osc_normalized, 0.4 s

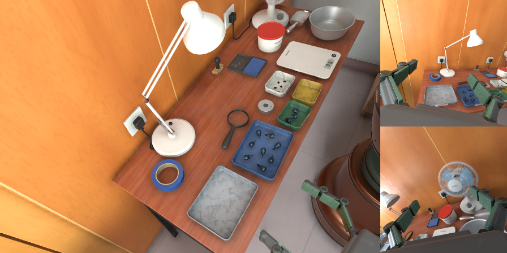R 506 -361 287, 96 26 -7, 22 -92 -31, 138. L 323 585 296, 98 -18 -7, -19 -96 -20, 138. Camera 308 780 837, 44 -40 -81, -81 -56 -16

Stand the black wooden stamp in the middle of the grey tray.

[-0.013, 0.002, 0.239, -0.001, -0.013, 0.000, -1.00, -0.013, 0.000, 0.230, -0.002, -0.014, 0.000, -1.00]
